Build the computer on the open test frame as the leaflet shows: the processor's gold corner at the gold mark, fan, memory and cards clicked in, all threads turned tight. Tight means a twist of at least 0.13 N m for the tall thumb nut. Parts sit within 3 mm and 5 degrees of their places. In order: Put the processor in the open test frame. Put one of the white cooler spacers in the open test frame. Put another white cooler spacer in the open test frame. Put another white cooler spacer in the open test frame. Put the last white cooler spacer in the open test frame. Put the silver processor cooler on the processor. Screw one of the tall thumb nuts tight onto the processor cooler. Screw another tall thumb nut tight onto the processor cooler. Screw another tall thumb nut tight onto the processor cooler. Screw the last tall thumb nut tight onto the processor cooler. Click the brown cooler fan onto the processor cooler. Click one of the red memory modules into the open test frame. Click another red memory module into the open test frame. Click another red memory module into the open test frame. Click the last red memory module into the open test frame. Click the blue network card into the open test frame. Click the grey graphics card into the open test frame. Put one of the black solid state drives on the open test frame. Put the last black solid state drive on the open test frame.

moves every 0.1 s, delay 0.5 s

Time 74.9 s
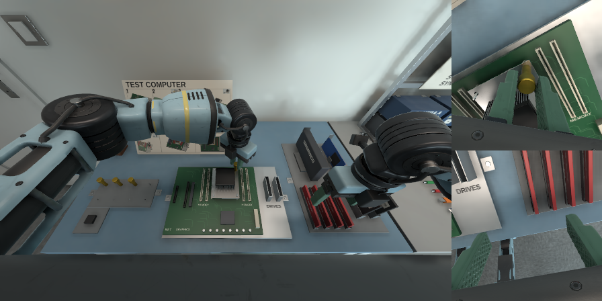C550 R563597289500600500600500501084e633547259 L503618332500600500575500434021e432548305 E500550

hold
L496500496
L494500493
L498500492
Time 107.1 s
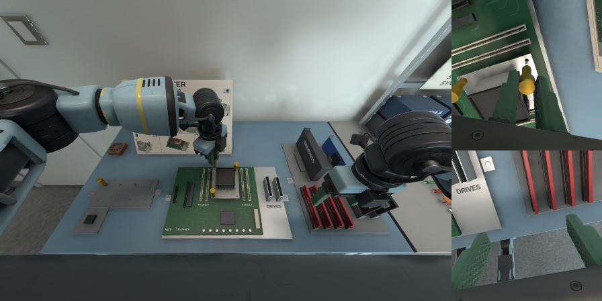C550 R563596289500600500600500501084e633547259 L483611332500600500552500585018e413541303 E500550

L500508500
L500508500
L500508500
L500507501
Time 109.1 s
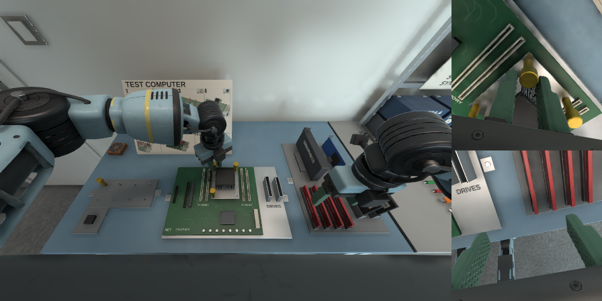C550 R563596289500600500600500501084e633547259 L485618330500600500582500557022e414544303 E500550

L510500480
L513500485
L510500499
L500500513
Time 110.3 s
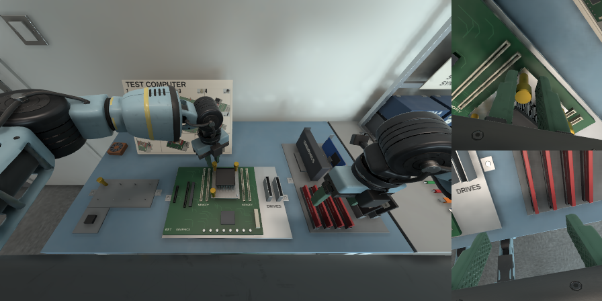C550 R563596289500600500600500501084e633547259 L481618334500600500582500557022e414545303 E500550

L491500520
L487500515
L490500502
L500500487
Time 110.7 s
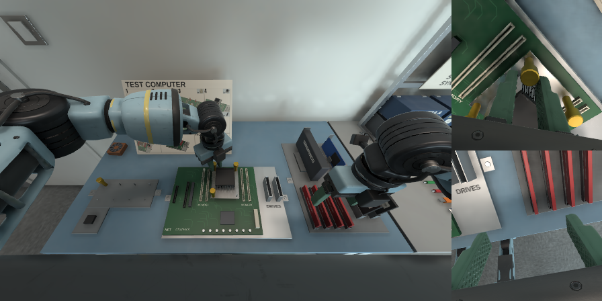C550 R563596289500600500600500501084e633547259 L485618329500600500582500557022e414545303 E500550

L510500480
L513500485
L510500499
L500500513e506497501
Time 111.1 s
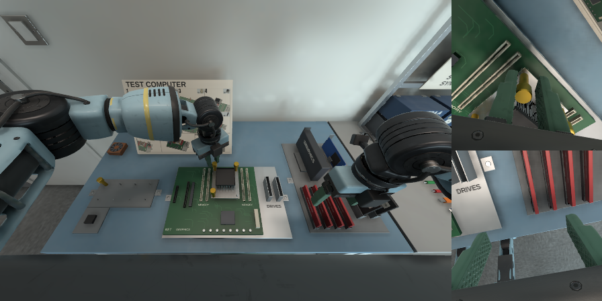C550 R563596289500600500600500501084e633547259 L481618334500600500582500557022e414545303 E500550

L491500520
L488499515
L491500501
L500500487
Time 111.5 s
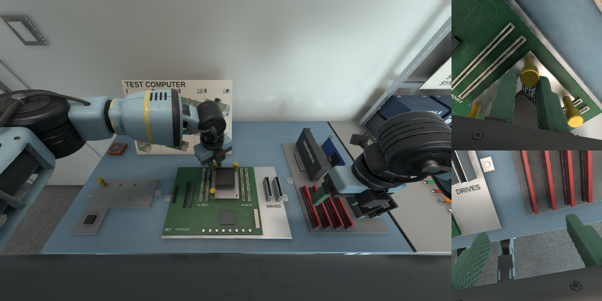C550 R563596289500600500600500501084e633547259 L485618329500600500582500557022e414545303 E500550

L510500480
L513500485
L510500499
L500500513
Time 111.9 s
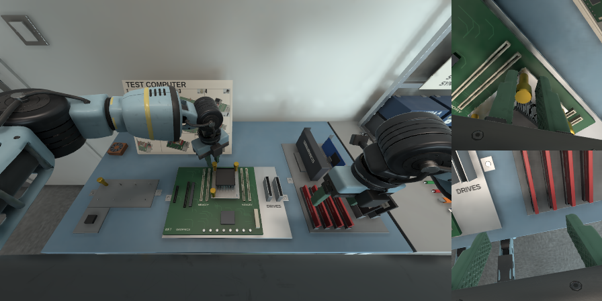C550 R563597289500600500600500501084e633547259 L481618334500600500582500557022e414545303 E500550

L491500520
L488500515
L490499502
L500500487
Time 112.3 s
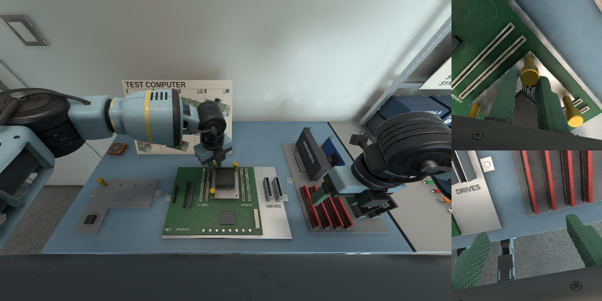C550 R563597289500600500600500501084e633547259 L484618329500600500582500557022e414544303 E500550

L510500480
L513500485
L510500499
L500500513
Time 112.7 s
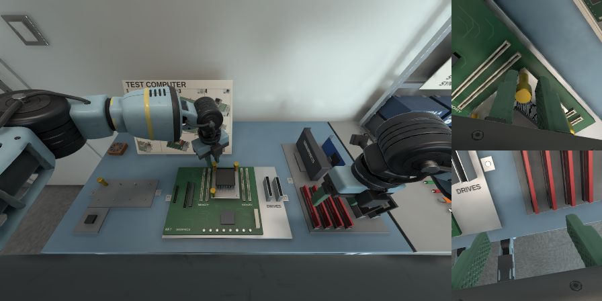C550 R563597289500600500600500501084e633547259 L481618334500600499582500557022e414545303 E500550

L491500520
L488500515
L490500501
L500500487
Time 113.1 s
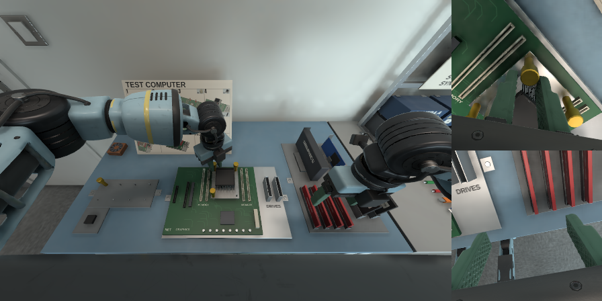C550 R563597289500600500600500501084e633547259 L485618330500600500582500557022e414545303 E500550

L510500480
L513500485
L510500499
L500500513
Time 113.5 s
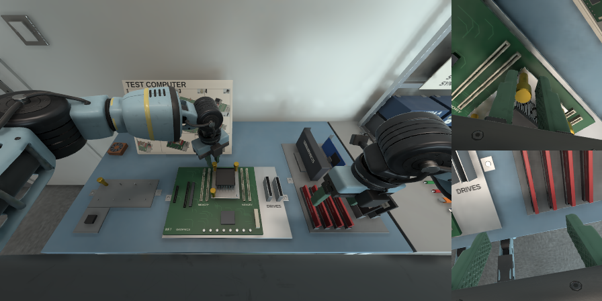C550 R563597289500600500600500501084e633547259 L481618334500600500582500557022e414545303 E500550

L491500521
L490500517
L495499505e495495499
L501499495
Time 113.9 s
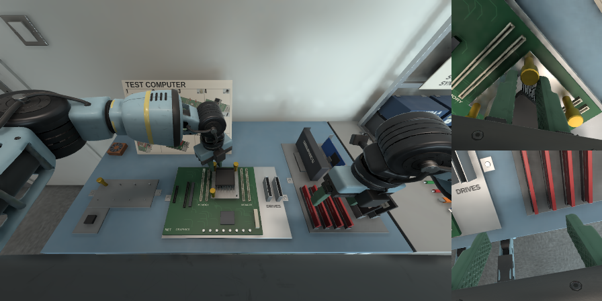C550 R563597289500600500600500501084e633547259 L485618330500600500582500557022e414545303 E500550

L505500490
L504500493
L502500497
L500500500
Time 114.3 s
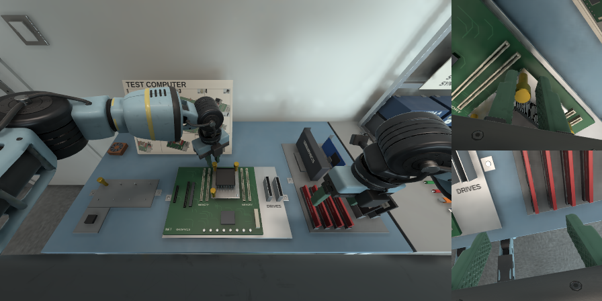C550 R563597289500600500600500501084e633547259 L482618335500600499582500557022e414546303 E500550

hold
L500500500500500500479
hold
hold
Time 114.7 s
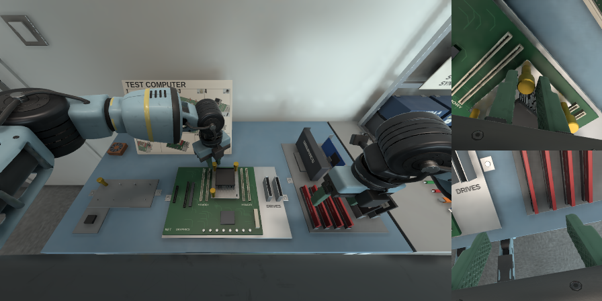C550 R563597289500600500600500501084e633547259 L483618332500600500582500557022e414544303 E500550

hold
L500500500500502500500
L500500500500511500500
L500500500500518500500
L500500500500514500500
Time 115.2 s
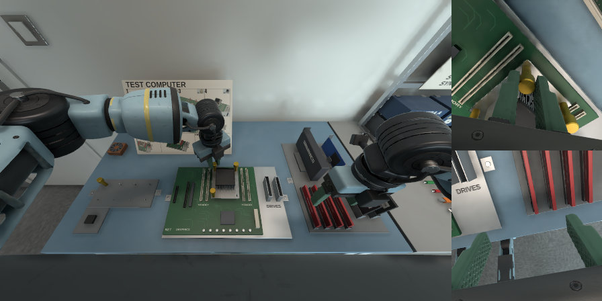C550 R563597289500600500600500501084e633547259 L483618332500600500582500557018e414544303 E500550

hold
hold
L500500500501509500500
L500500500501516500500
L500500500500512500500
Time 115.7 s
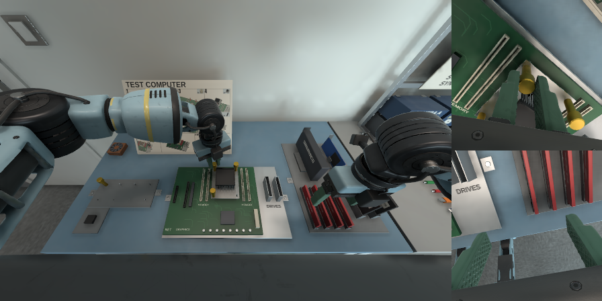C550 R563597289500600500600500501084e633547259 L483618332500600500590500545018e414545303 E500550

hold
hold
L500500500500500500510
L500500500500500500504
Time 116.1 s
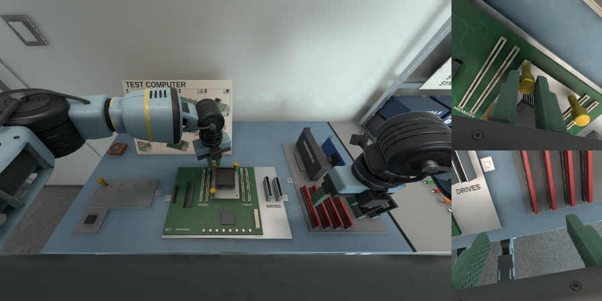C550 R563597289500600500600500501084e633547259 L483618332500600500594500535018e414545303 E500550

L500500500500497500500
L500500500500481500500
L500500500500466500500
L500500500500474500500
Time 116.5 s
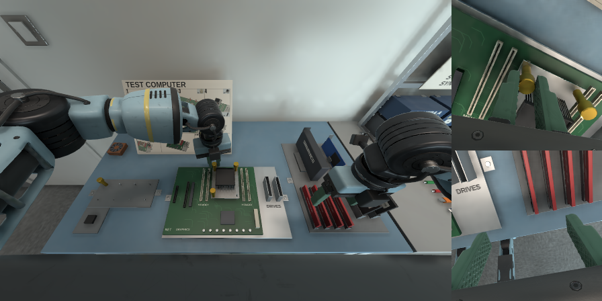C550 R563597289500600500600500501084e633547259 L483618332500600500597500525018e414545303 E500550

L500500500500490500500
hold
hold
L501500494
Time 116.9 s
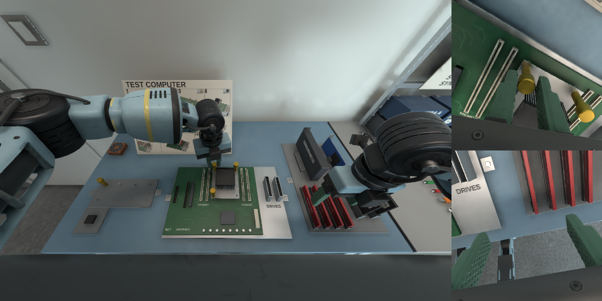C550 R563597289500600500600500501084e633547259 L483618332500600501593500536022e414545303 E500550

L502500490
L506500495
L508500501
L500500512
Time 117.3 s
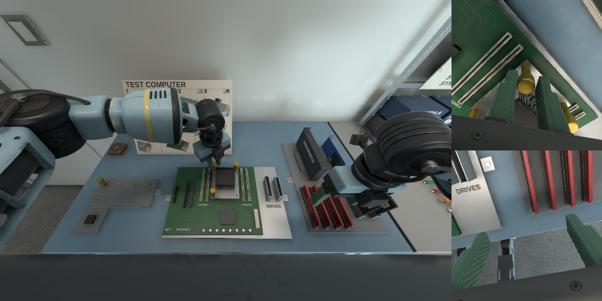C550 R563597289500600500600500501084e633547259 L483618332500600501582500557022e414545303 E500550

L491500520
L488500515
L490500502
L500500487e494495499
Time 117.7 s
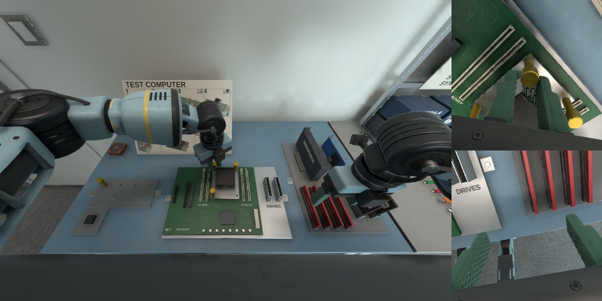C550 R563597289500600500600500501084e633547259 L484618330500600501582500557022e414545303 E500550

L510500480
L514500483
L511500497
L500500513
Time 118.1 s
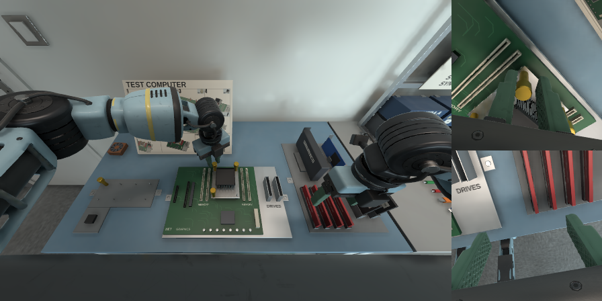C550 R563597289500600500600500501084e633547259 L482618334499600500582500557022e414546303 E500550

L491500521
L490499518
L494499507500500499500
L500499497
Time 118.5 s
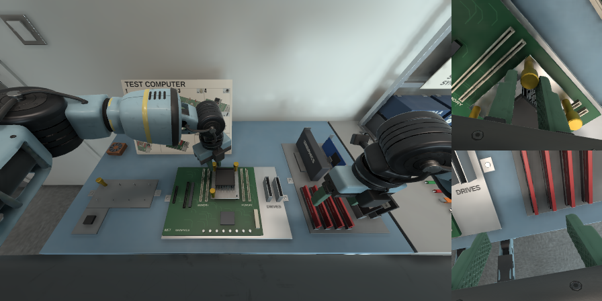C550 R563596289500600500600500501084e633546259 L484618329500600501582500557022e414544303 E500550

L505500491
L504500492
hold
hold
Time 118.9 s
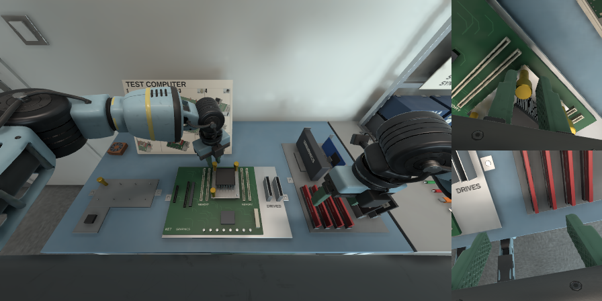C550 R563596289500600500600500501084e633547259 L482618334499600500582500557022e414545303 E500550

L500500501
L500500500500500500479
hold
hold
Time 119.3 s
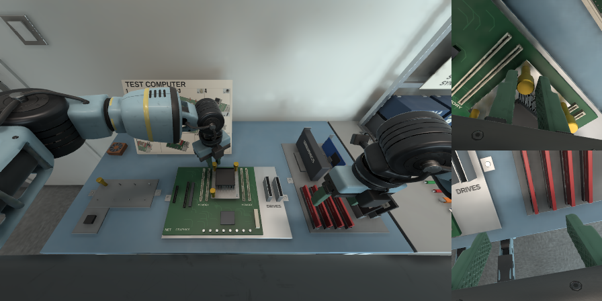C550 R563596289500600500600500501084e633547259 L483618332500600500582500557022e414545303 E500550

hold
L500500500500502500500
L500500500500511500500
L500500500500519500500
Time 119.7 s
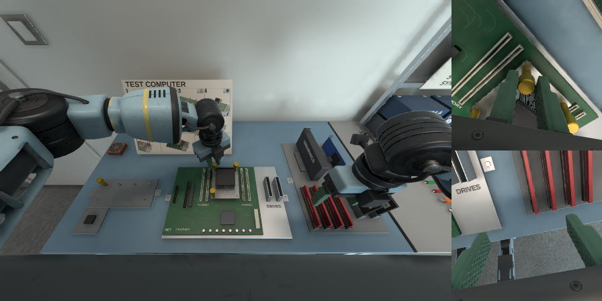C550 R563596289500600500600500501084e633547259 L483618332500600500582500557018e414545303 E500550

L500500500500514500500
L500500500500506500500
hold
hold
L500500500500500500510
